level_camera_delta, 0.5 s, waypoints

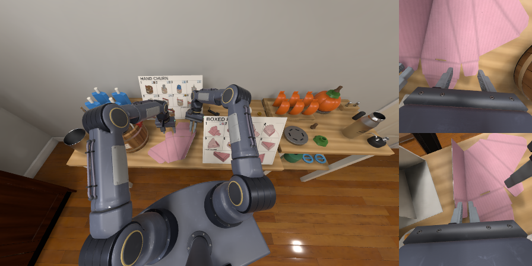R -46 724 506, -17 85 -50, -95 0 32, 14. L -197 719 492, 4 100 0, -100 4 -3, 60. Base. Camera 779, 0 83 55, 100 0 0

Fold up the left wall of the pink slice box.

R487512508507500498500 L505515490500494502500 B500500500
